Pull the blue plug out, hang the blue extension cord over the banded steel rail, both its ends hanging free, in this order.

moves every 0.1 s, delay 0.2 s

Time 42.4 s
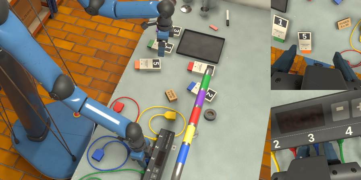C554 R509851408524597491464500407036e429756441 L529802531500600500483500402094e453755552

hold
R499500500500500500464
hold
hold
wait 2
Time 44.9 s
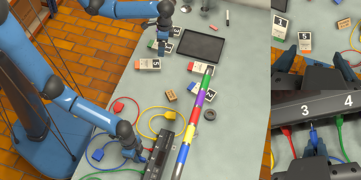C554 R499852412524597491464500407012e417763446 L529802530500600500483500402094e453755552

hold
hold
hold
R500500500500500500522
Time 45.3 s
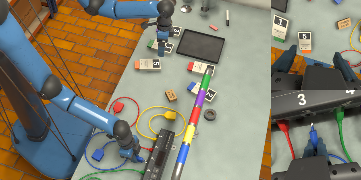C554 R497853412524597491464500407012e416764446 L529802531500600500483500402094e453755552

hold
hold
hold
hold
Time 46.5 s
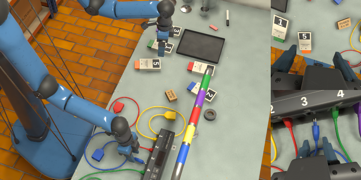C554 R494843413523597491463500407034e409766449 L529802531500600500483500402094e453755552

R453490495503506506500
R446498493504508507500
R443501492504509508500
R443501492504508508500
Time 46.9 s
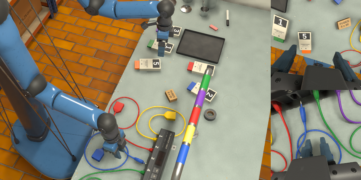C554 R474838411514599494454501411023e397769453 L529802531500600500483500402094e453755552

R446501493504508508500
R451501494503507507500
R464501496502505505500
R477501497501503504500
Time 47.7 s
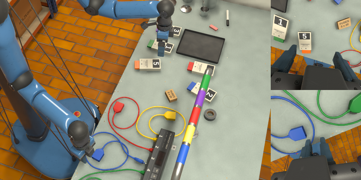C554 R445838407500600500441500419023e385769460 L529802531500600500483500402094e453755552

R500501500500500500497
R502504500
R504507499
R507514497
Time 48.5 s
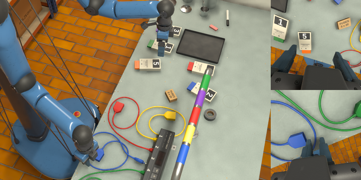C554 R449847406500600500440500420020e389769456 L529802531500600500483500402094e453755552

R501515500
R499511500
R499507500
hold
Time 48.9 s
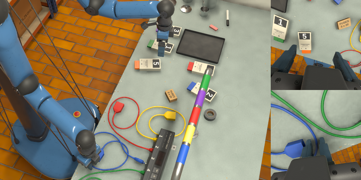C554 R449854406500600500440500420020e391769455 L529802531500600500483500402094e453755552

hold
R500500500500501500480
hold
hold
hold
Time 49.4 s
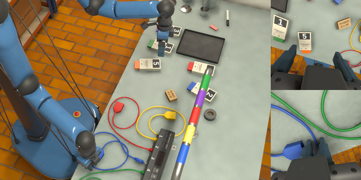C554 R449855406500600500440500420020e392769454 L529802531500600500483500402094e453755552

hold
hold
hold
hold
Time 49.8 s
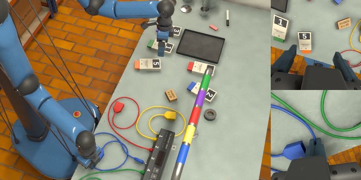C554 R449855406500600500440500420005e392769454 L529802531500600500483500402094e453755552

R501494500500500499500
R502488500
R504478500499499498500
R507468499499499496500
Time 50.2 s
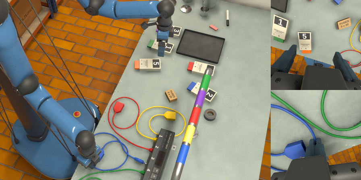C554 R450852406501600500440500420005e391769455 L529802531500600500483500402094e453755552

R512458498498500494500
R515451498497499494500
R517449498497498493500
R520449498497498492500
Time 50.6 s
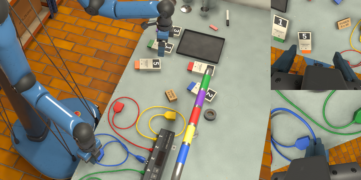C554 R455834405509600496441502419005e388769458 L529802531500600500483500402094e453755552

R522448497497498491500
R522448497496497491500
R522449497496497491500
R522449497496497491500
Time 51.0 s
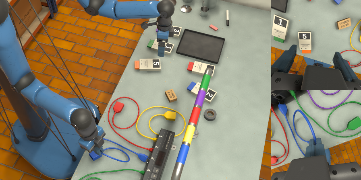C554 R464811404522597491444505417005e389769457 L529802531500600500483500402094e453755552

R522448497496497492500
R522448497496498492500
R522448497496498491500
R522448497496497491500
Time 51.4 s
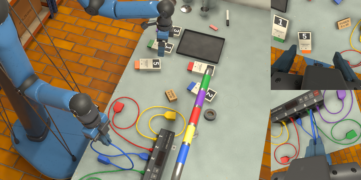C554 R473789403534593486448506415005e395769453 L529802531500600500483500402094e453755552

R522448497496497491500
R522448497495498490500
R522448497494498490500
R522447498494497489500
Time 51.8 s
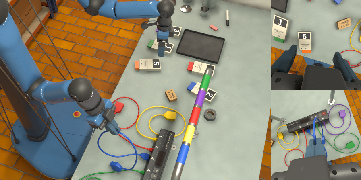C554 R483766401547586482453507412005e405767446 L529802531500600500483500402094e453755552

R521447498495497489500
R521446497494498489500
R520446497494498488500
R518446497494498488500
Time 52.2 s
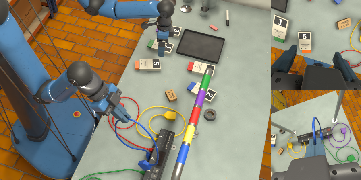C554 R492742400561576476457506410005e417762440 L529802531500600500483500402094e453755552

R514445498493498488500
R512444499493498488500
R510443499493498488500
R509443499493499488500
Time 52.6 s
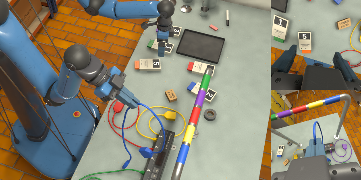C554 R499718399574561472461505408005e428755433 L529802531500600500483500402094e453755552

R508443499493499488500
R506442499494499489500
R506442499494499489500
R506442499494499489500
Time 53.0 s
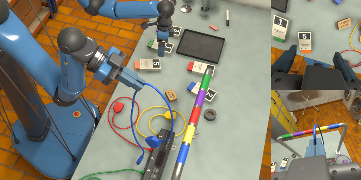C554 R503693399584544468463502407005e439745426 L529802531500600500483500402094e453755552

R506442499495499489500
R505443499496500490500
R505444500496500491500
R505444500497500492500
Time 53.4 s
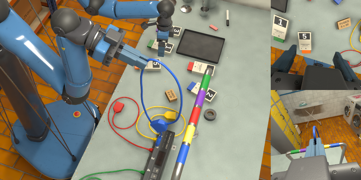C554 R506667398590528466464500407005e450731420 L529802531500600500483500402094e453755552

R504451500498500493500
R503460500498500495500
R502473500498500496500
R501483500
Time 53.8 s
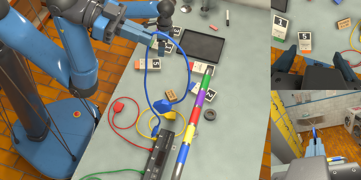C554 R508646398592518465464500407005e458715416 L529802531500600500483500402094e453755552

R500492500
hold
hold
hold
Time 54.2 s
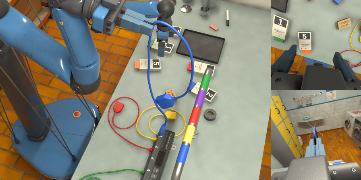C554 R508642398592516465464500407005e459712416 L529802531500600500483500402094e453755552

hold
hold
hold
hold
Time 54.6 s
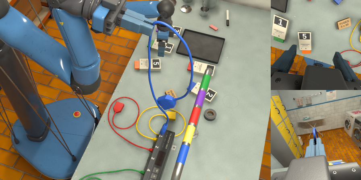C554 R508642398592516465464500407005e459712416 L529802531500600500483500402094e453755552

hold
hold
hold
hold
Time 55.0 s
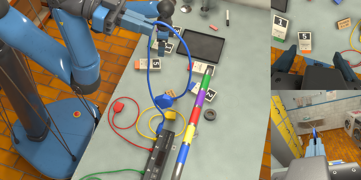C554 R508642398592516465464500407005e459712416 L529802531500600500483500402094e453755552

R504499498
R510500496500500501500
R519501493501500503500
R528501490502500505500
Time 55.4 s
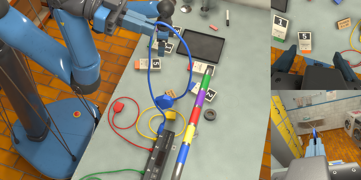C554 R510642397592517465464500407005e459712416 L529802531500600500483500402094e453755552

R537501487503500506500
R543501485503500507500
R544502484502500508500
R543503483502500508500
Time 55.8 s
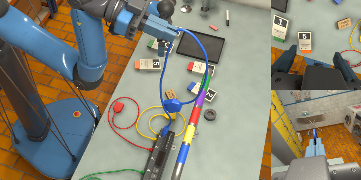C554 R526643391590528466465500407005e462705417 L529802531500600500483500402094e453755552

R539507485503500508500
R533514488503500508500
R524525492503500509500
R515536494504501510500
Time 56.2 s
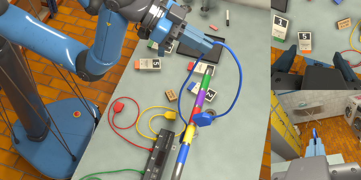C554 R543647384585541468465500406005e465696418 L529802531500600500483500402094e453755552

R507545497505501511500
R502550499505500512500
R500553500505500514500
R500551500505500515500
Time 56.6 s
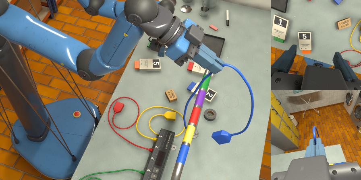C554 R548666383577557471464500407005e465700419 L529802531500600500483500402094e453755552

R501550500506500517500
R501549500507500517500
R501547500506500516500
R501546500506500516500
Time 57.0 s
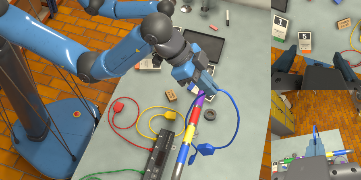C554 R548688382560576477464500407005e465703420 L529802531500600500483500402094e453755552

R502545500506500515500
R503543499505500514500
R502540499504500512500
R501536499504500511500
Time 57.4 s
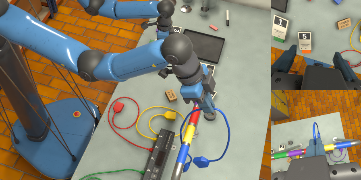C554 R550709382540590485464500407005e466700420 L529802531500600500483500402094e453755552

R501532500504500510500
R500526500503500508500
R498521500502500507500
R498516501502500505500
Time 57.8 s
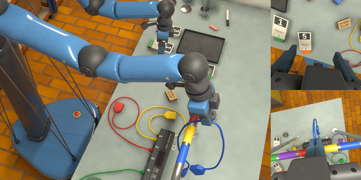C554 R550724382526596490464500407005e467695420 L529802531500600500483500402094e453755552

R499510501501500503500
R499506500501500502500
R499502500
hold
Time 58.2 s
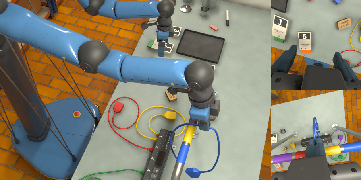C554 R550729382520598492464500407005e468690420 L529802531500600500483500402094e453755552

hold
hold
hold
R500500500
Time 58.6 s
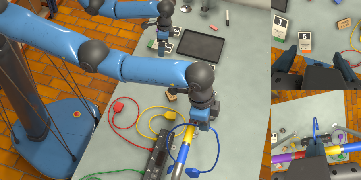C554 R549729382520598493464500407005e468690420 L529802531500600500483500402094e453755552

R500500500500500500525
hold
hold
hold
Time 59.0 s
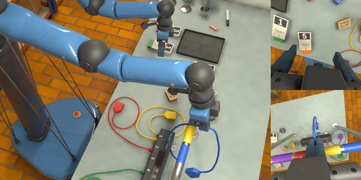C554 R550729382520598493464500407005e468690420 L529802531500600500483500402094e453755552

hold
hold
hold
hold
